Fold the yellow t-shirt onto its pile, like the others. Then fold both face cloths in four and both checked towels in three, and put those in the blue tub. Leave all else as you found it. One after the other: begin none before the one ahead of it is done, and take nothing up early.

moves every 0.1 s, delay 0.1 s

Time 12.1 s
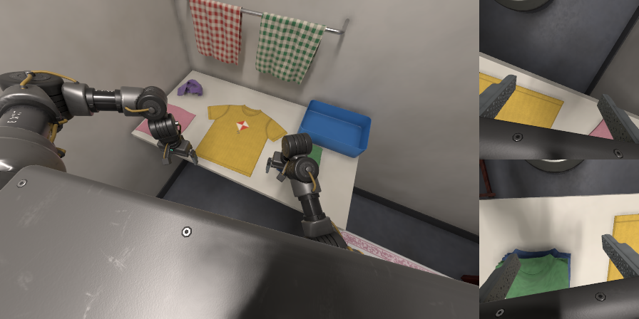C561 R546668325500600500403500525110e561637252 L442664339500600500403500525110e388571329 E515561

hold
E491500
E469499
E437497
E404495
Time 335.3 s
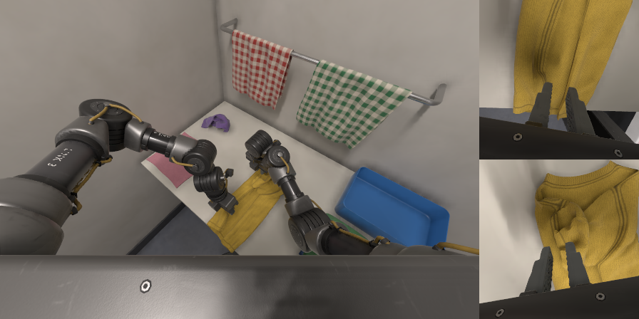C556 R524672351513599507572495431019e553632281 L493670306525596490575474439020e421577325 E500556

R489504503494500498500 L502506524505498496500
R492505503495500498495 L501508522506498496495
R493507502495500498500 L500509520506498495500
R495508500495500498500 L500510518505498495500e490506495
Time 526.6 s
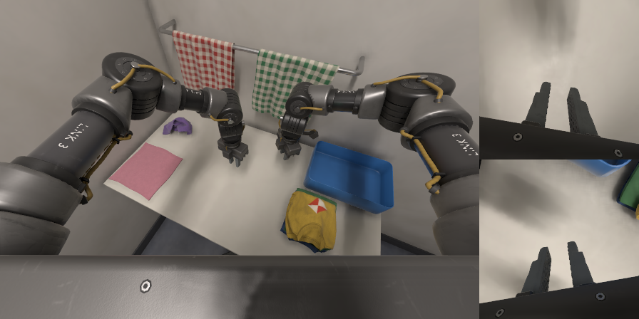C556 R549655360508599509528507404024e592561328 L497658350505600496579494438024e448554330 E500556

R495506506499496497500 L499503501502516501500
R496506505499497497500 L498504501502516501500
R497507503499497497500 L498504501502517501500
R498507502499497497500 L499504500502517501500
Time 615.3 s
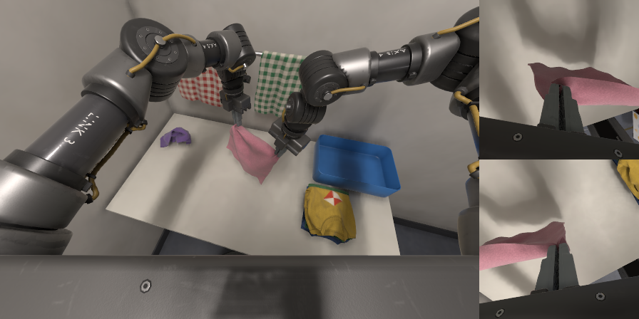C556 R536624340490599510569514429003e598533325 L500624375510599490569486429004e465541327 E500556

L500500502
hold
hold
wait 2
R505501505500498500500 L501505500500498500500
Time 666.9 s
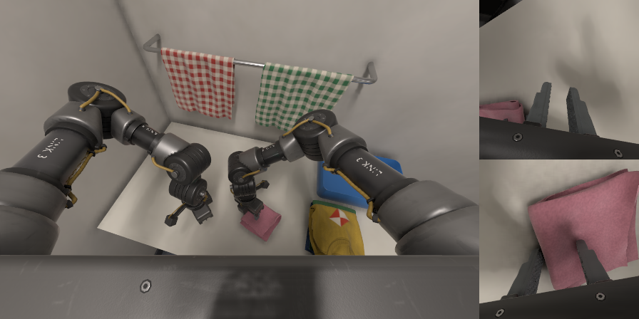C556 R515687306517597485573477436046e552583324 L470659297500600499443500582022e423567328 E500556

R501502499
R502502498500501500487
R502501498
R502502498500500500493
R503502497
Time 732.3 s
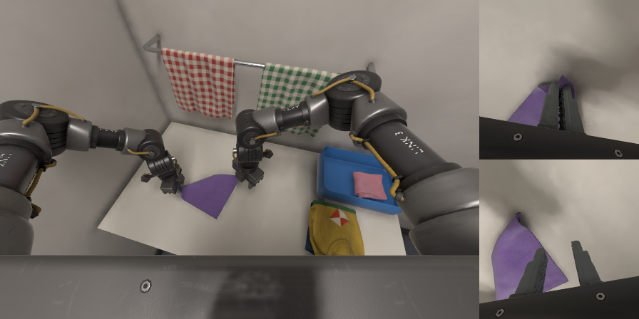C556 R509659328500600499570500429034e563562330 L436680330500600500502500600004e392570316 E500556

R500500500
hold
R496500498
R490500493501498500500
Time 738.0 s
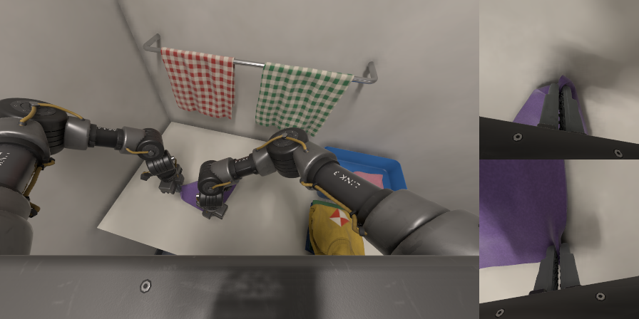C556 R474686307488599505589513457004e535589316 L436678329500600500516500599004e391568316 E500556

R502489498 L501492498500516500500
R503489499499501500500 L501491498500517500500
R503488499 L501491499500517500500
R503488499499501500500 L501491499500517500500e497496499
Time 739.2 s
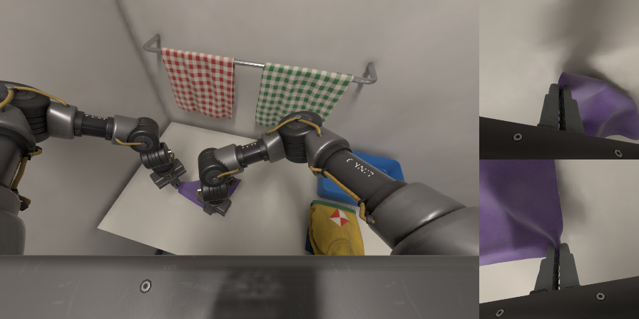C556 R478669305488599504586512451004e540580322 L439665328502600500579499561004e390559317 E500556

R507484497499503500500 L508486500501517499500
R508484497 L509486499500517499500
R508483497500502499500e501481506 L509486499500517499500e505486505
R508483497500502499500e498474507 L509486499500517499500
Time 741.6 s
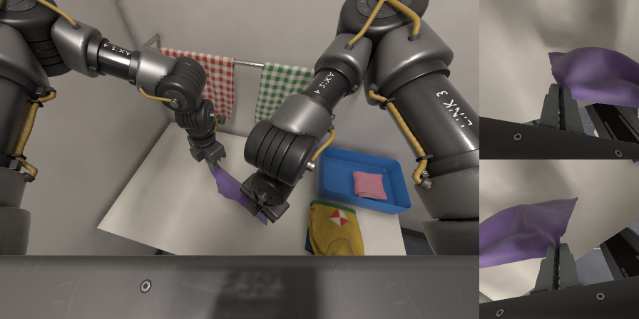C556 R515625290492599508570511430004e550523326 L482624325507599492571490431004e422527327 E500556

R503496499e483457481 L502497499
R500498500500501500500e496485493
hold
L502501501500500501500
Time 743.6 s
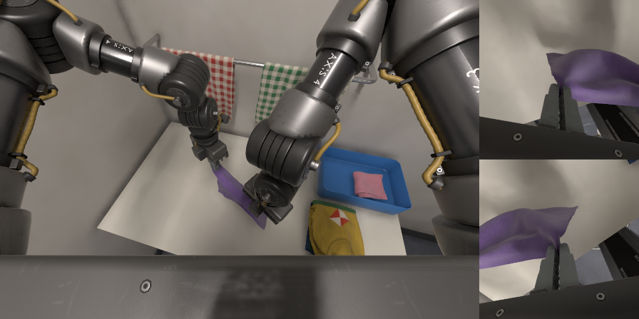C556 R516624290492599508570511429004e546512321 L483623324507599492570489429004e423526327 E500556

hold
hold
hold
hold
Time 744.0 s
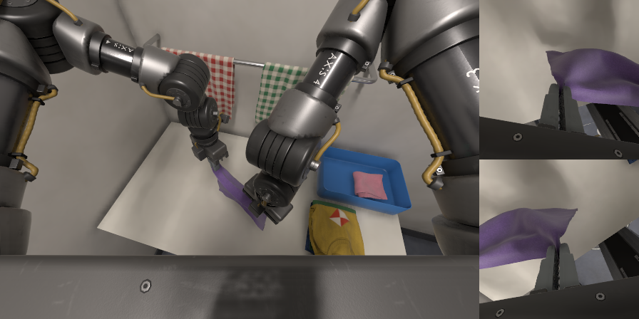C556 R516624290492599508570511429004e546512321 L483623324507599492570489429004e423526327 E500556

hold
hold
hold
hold
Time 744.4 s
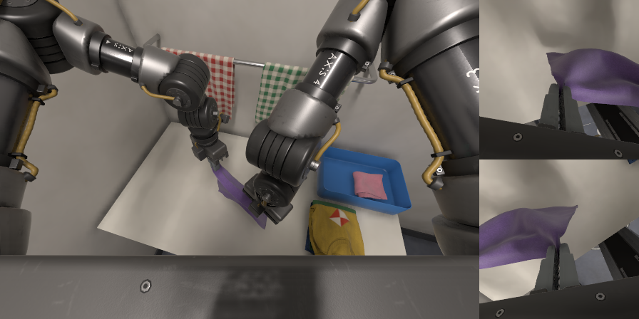C556 R516624290492599508570511429004e546512321 L483623324507599492570489429004e423526327 E500556

hold
hold
hold
hold
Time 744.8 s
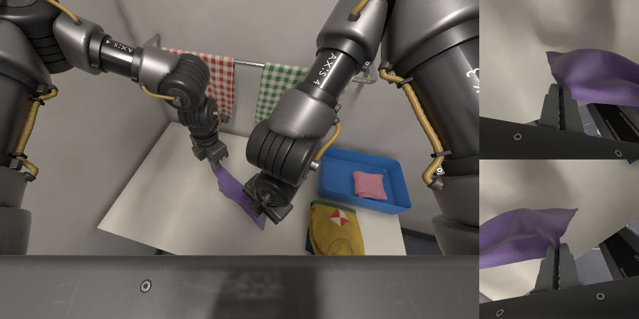C556 R516624290492599508570511429004e546512321 L483623324507599492570489429004e423526327 E500556

hold
hold
hold
hold
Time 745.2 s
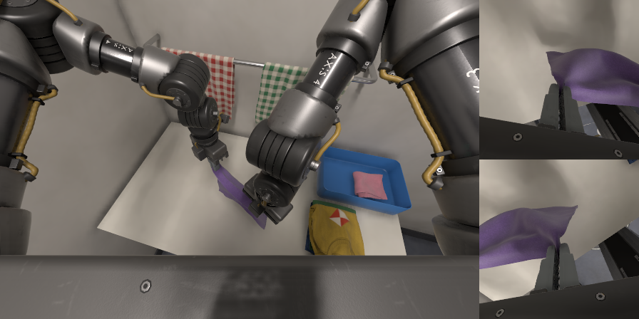C556 R516624290492599508570511429004e546512321 L483623324507599492570489429004e423526327 E500556

hold
hold
R502503501 L501503501
R504506502 L503508503e505504502
R506510504499501500500 L505512505501501500500e507506503
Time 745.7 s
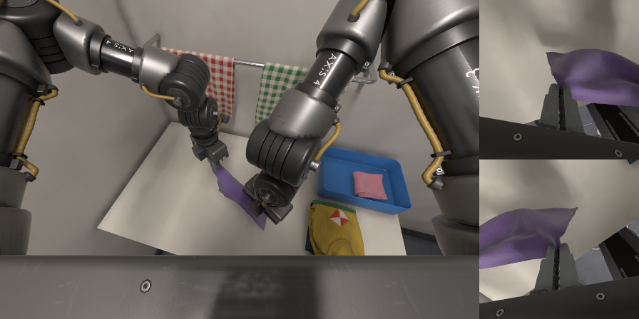C556 R517625291492599508570511429004e547514322 L483624325507599492570489429004e424527327 E500556

R508513507 L507515508e510508503
R510516509 L509517509e510513504
R511517510 L510517511e511515504
R512517511 L511517512e512515504
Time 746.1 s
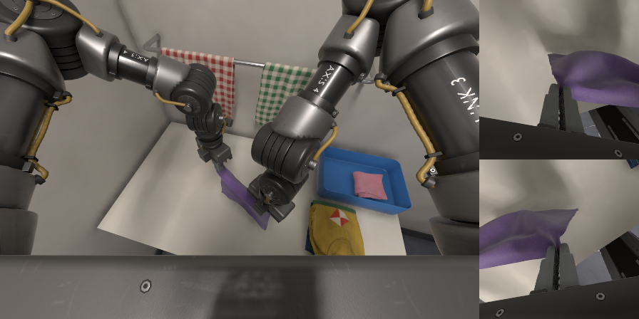C556 R520631293492599507569510429004e553522326 L486631328507599493570490429004e428532329 E500556

R512517511 L512518511e515513503
R513516512 L513517511e514514503
R513516513 L514516512e516513502
R513516512 L513515513
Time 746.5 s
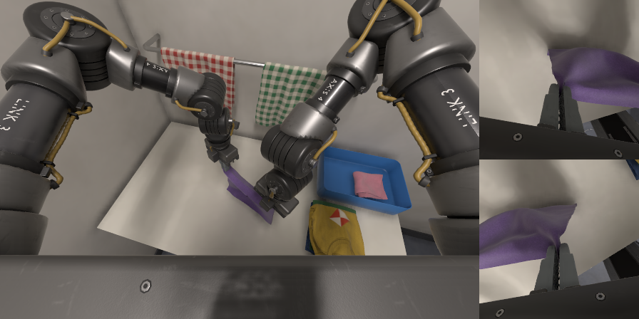C556 R526638299492599507569510429004e563530329 L491639333507599493570490429004e435538330 E500556

R513516512e525522504 L513515512
R512515512e532525504 L512515512
R513516513e532530502 L513516512
R513516513e534528499 L514516513
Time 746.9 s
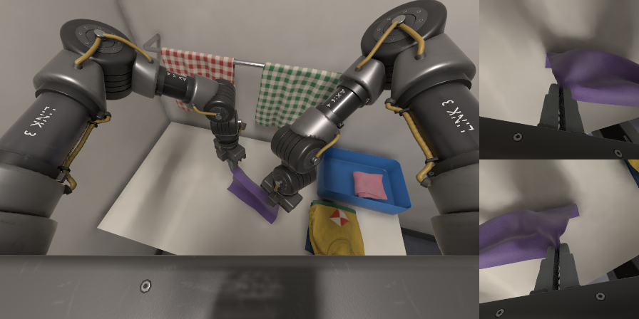C556 R531646304492599507569510429004e576541331 L497646339507599493570490429004e443544331 E500556

R514515513e529522498 L514515513
R514514513e525516497 L513514513
R513513513 L513513513
R513514513e529522493 L513514513
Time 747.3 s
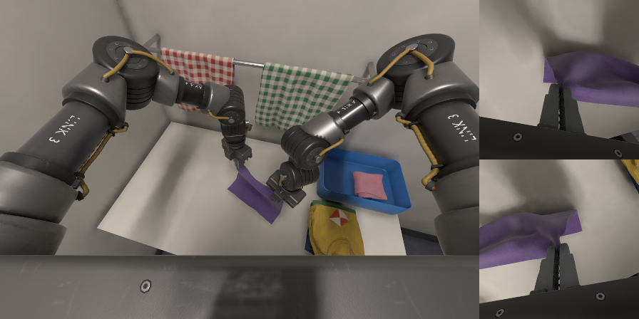C556 R537652310492599507569510429004e587548329 L503652345507599493570490429004e451549330 E500556

R514513513 L514513513
R515512512 L514512513
R513511511 L513510512
R508508509 L509507509
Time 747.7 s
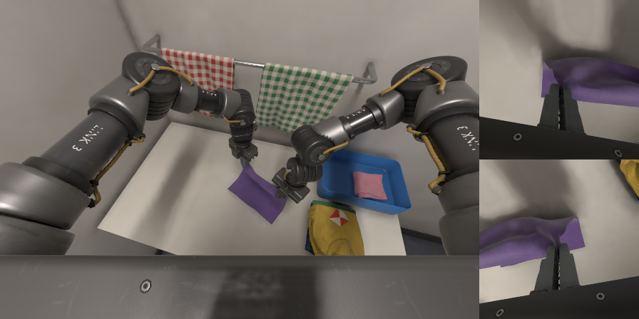C556 R543658316492599507569510429004e597555326 L508658350507599492570490429004e459555328 E500556

R505505507 L506505506
R503502503 L503503503e503509498
Le499505499
hold
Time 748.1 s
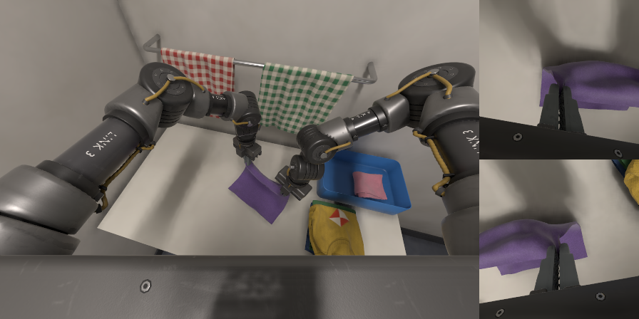C556 R545660318492599507569510429004e600556326 L511660353507599493570490429004e462558327 E500556

hold
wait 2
L500500500
R500500501 L500501501
hold
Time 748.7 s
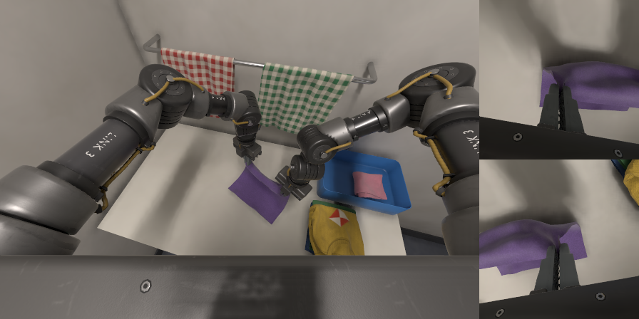C556 R545660318492599507569511429004e600556326 L511660353507599493570490429004e462558327 E500556

L500500500
hold
hold
R500501498500499500500 L498501497500499500500
R500503497500497500500 L496502493500497500500
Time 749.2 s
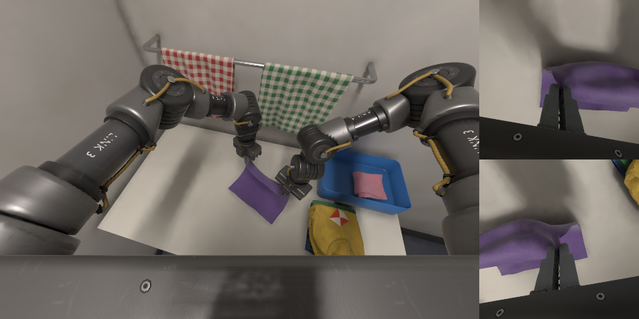C556 R545660318492599507570511429004e600556326 L511660352507599493570490429004e462559327 E500556

R499505496500496500500 L493504489500496500500
R497506494500495499500 L491506487500495500500
R496508491500495499500 L489508486500496499500
R494511489 L488510485499497499500
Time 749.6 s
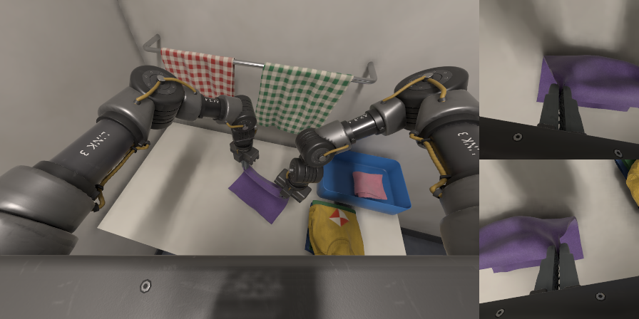C556 R544663316493599507575510434004e598559326 L507663347508599494575490434004e455560328 E500556

R491513487500499500500 L488512486
R489514487 L489514486
R488514487500499500500 L489515487
R487515487e487521500 L489515488
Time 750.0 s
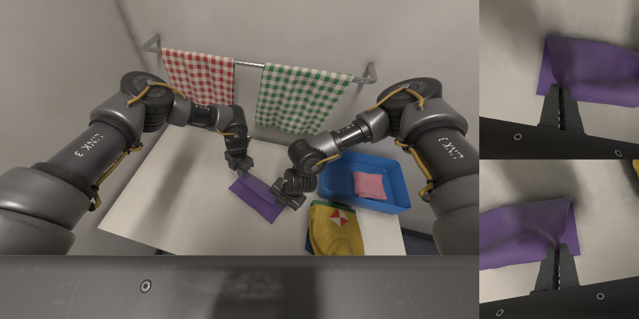C556 R540669310492599507576510435004e593566327 L502669341509599493576489435004e449564329 E500556

R488516487e493528496 L490516488
R490517488e493525496 L490517489
R492517490 L491518490
R493518491 L493519491
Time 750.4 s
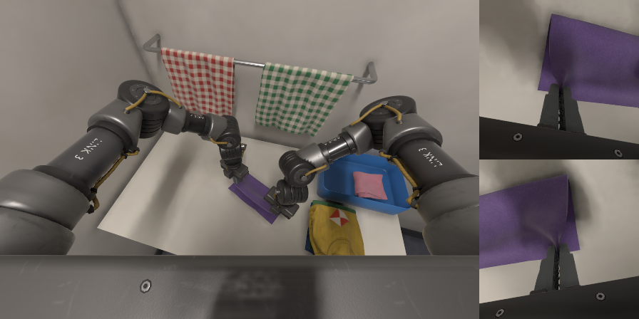C556 R535676305492599507576510436004e589576325 L498676337509599493576489435004e446569328 E500556

R494518493 L494517493
R495517494 L495516495
R497513497 L497513497501500500500
R498509498 L498510498
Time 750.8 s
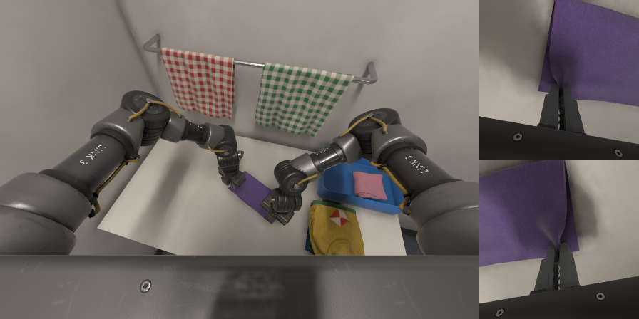C556 R533683303492599507576510436004e587583323 L496683334509599493576489435004e445574327 E500556

L499505499
R500501499
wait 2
R500500500
hold
L501499500
hold
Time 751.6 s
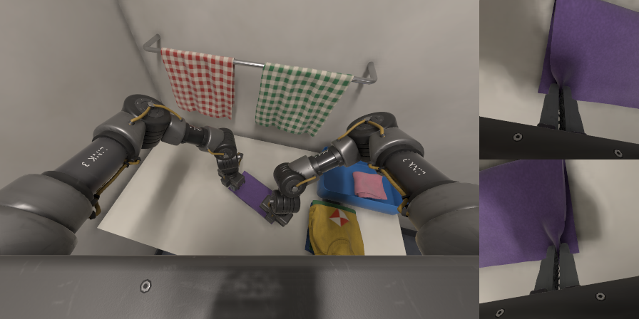C556 R533685302492599507576510436004e586584323 L496685334508599494576489435004e445575327 E500556

hold
hold
R502500499500500500527 L498500502500500500527
R503500497 L496501503
R504500496 L496501503
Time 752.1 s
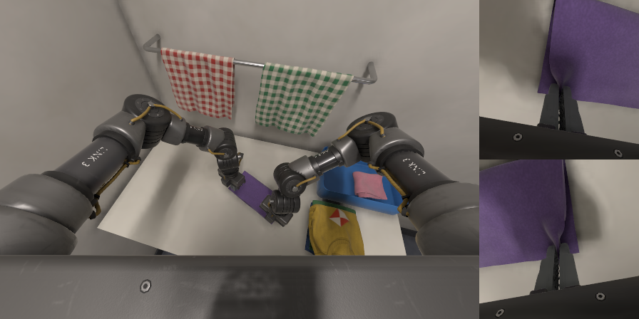C556 R534685302492599507576510436008e587584323 L496684334508599494576489436005e444575327 E500556

R504500496 L496500503
R504500497 L496500503
R504500497 L496500503
R504501496 L496500503
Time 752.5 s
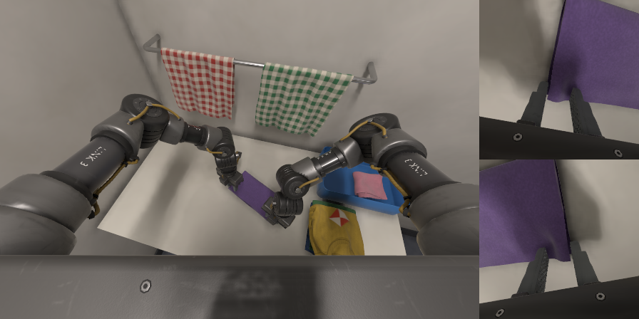C556 R535685301492599507576510436031e589584322 L494685336508599494576489435031e443575327 E500556

R504501496 L497500503
R504500496 L497501503
R503500497e506504497 L496501503
R502500498
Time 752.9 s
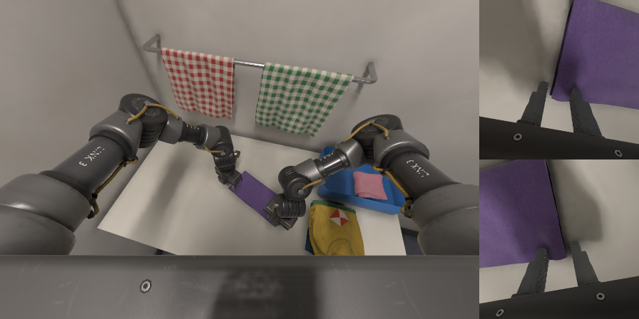C556 R537685299492599507576510436031e591585321 L492685337508599494576489435031e442575327 E500556

hold
hold
hold
R500492500 L500492500
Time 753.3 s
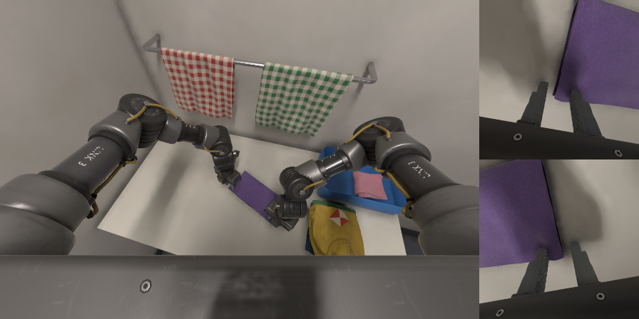C556 R537685299492599507576510436031e591585321 L492685338509599494576489435031e442575327 E500556

R500484500 L500483500
R500479500 L500479500500499500500
R500479500 L500479500499497501500
R500483501 L500483500499491501500
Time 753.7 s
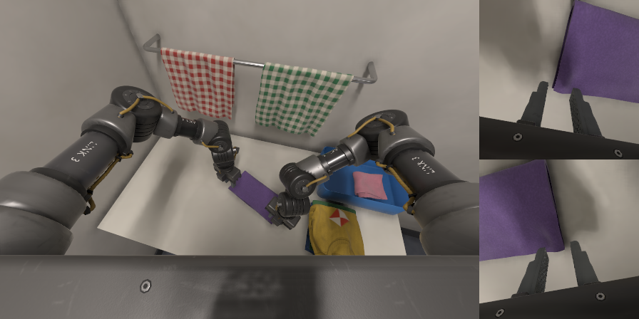C556 R537677299492599507576510436031e591580323 L492677338508599494577490437031e440569329 E500556

R500489501 L499489500499486501500
R500492501499501500500 L499492500499484501500
R500493501 L498492500499483501500
R500494502 L498493499499483501500
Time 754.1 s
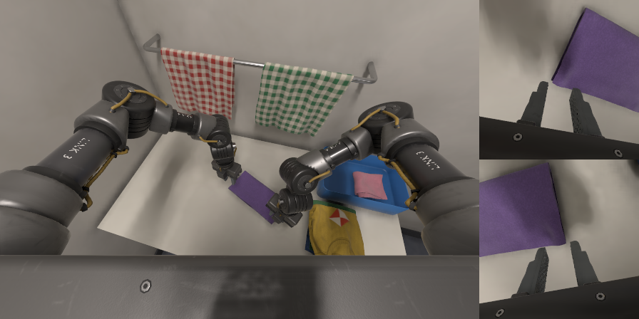C556 R537673299492600506575510435031e590576324 L491672338508599494590490457031e437568329 E500556

R501494502499501500500 L497494499499484501500
R501494503 L497494499499484501500
R501495504 L497494500500483501500
R501496504 L497495500500483501500
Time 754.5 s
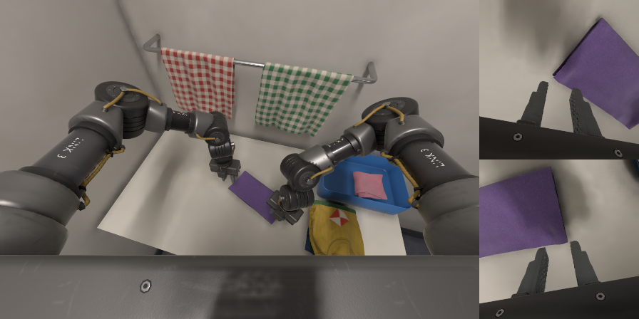C556 R538670301492600505575509434031e591574325 L490670338508600495598491481031e434568329 E500556

R501496504 L497495500499484500500
R501496504499501500500 L496496500499484501500
R502496504 L496496499499484501500
R502497505 L497497499499483501500
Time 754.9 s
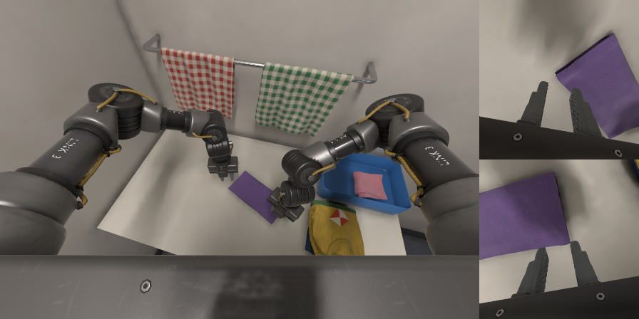C556 R538668302492600505574509433031e593572325 L489668337508600496600492505031e431569328 E500556

R501497505 L497497499499483501500
R501497505499501501500 L496497499499483501500
R501498505 L496498500499484501500
R502498505 L497498500499484501500
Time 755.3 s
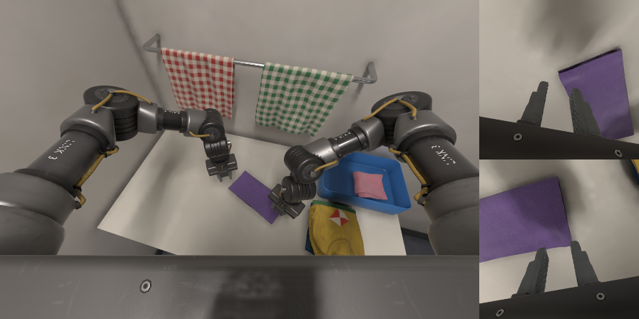C556 R539667305491600504573509433031e595570325 L487667337508600497595493530031e429570328 E500556

R502498505 L497498499499483501503
R502498506500501500500 L497499499499483501500
R501498505499501500500 L498499499499484501500
R501498504 L498499499499484501500
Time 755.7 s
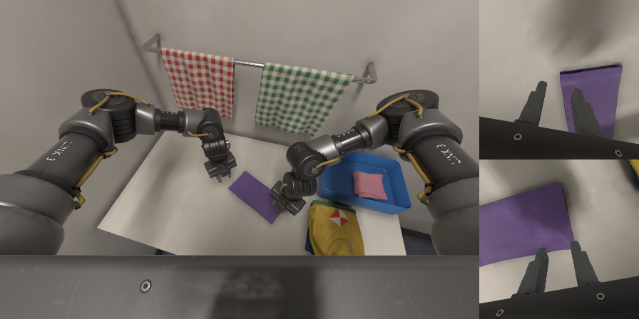C556 R540667307491600503573508432031e597569325 L486666337507600497585495553034e427571327 E500556

R501499505 L499499499499483500500
R501499505500501500500 L499500500499483501500
R501498505500501500503 L499500500499484501500
R502498505e499493501 L500500499499484500500
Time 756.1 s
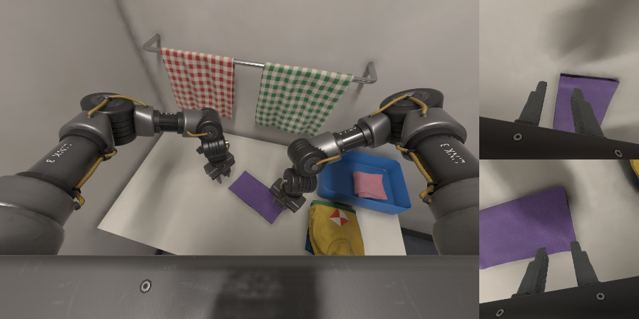C556 R540666309492600503572508431031e598568325 L486666337507600497568497573034e427573327 E500556

R501499504e499495501 L500500499498484500500
R500498504501499499500 L500500499498483501500
R501499504 L500500499498483501500
R501499505 L500500499498484500500
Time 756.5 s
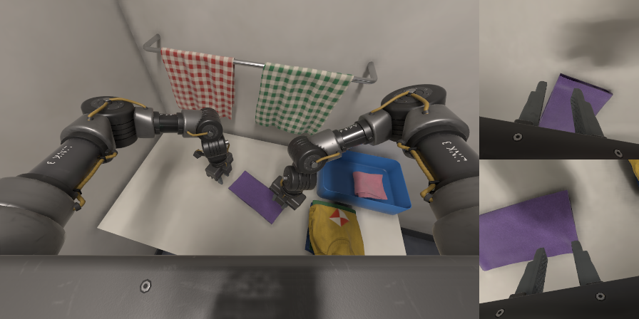C556 R540665311492600504573508432034e597566325 L486666336507600496548500588034e426575326 E500556

R501499505 L500500499498484500500e499500500
R500498505 L500499499498483500500
R500498505501500500500 L500499499498483500500
R500498506 L500500499498484500500
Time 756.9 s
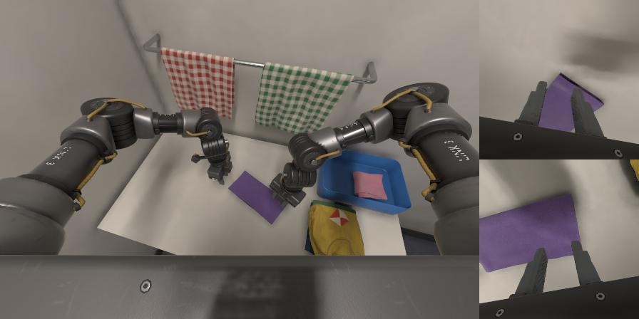C556 R541665313492600504573508432034e597565325 L486666336508600495524503597034e425576326 E500556

R500499506 L500500500498484501500
R500499506500499499500 L500500500498484501500e500499500
R499499506 L501500499498483500503e501494502
R499499505501500500500 L501500499498484500500
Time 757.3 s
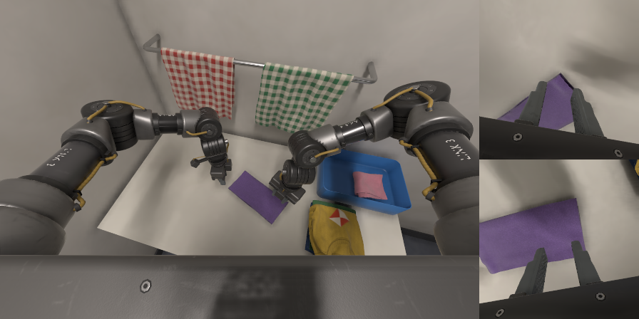C556 R540664316493600504574508433034e597564326 L486666336509599494500506600034e425576326 E500556

R499499505501500500500 L500500499498484500500
R499499506 L501500499498483500500
R499499506501499500503 L501500499498483500500
R499499506 L501500499498484500500
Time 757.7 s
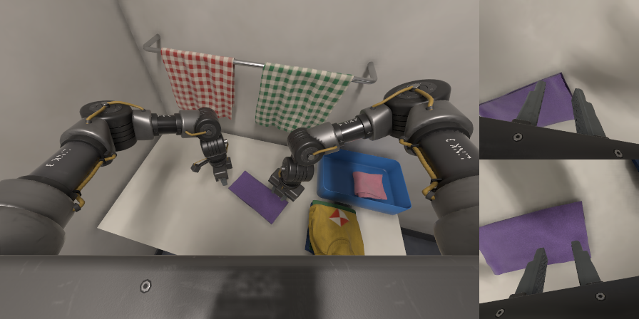C556 R540664319493600505574509433034e597564326 L486666336510599494475509596037e424577325 E500556

R500499506500500499500 L501500499498484501500
R499499506500500499500 L501500499498484501500
R499499506 L502500499498484500500e500498501
R499499506501500500500 L502500499498483500500
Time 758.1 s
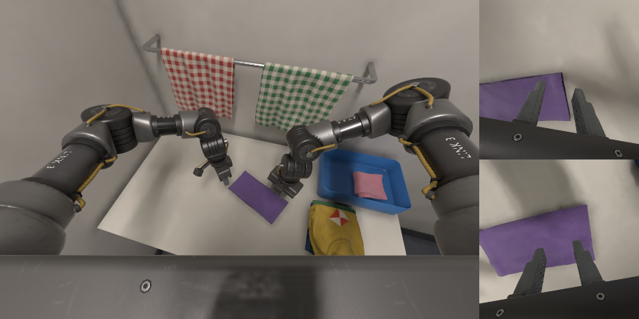C556 R540664321494600506574508433037e596563326 L487666335511599493452511587037e424578325 E500556

R499500506 L502499499498483500500
R499500506 L502500499498485500500
R499500505500499499500 L502500499498487500500
R499500504 L501500500499490500500e500499500
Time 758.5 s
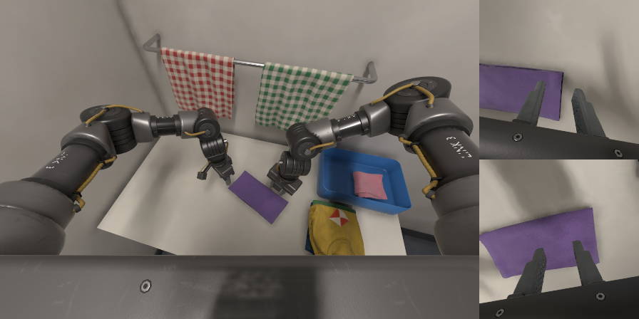C556 R539663324494600506574508434037e595563326 L488666335512599493433514573037e424580325 E500556

R500500503501500500500 L500500500499493500500
L500499500500496500500
hold
L501500500500500500500
